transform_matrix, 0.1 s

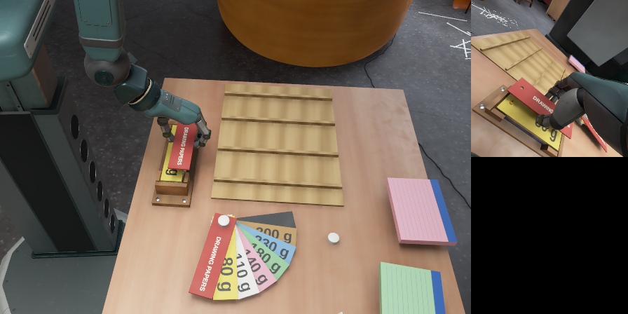R 50 419 909, -7 0 -100, 11 99 -1, 39, tips 15 20 124, 21 74 125, 4 74 126. Base. Camera 680 492 1583, -65 4 -76, 5 100 1
matrix: -0.992 0.111 -0.067 0.050 0.111 0.994 -0.005 0.419 0.066 -0.012 -0.998 0.909; gripper: 0.039; thumb: 0.015 0.020 0.124; index: 0.021 0.074 0.125; middle: 0.004 0.074 0.126
base: 0.000 0.000 0.000

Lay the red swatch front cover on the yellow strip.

matrix: -0.992 0.111 -0.066 0.050 0.112 0.994 -0.005 0.414 0.065 -0.012 -0.998 0.906; gripper: 0.024; thumb: 0.016 0.036 0.121; index: 0.021 0.063 0.123; middle: 0.004 0.067 0.124
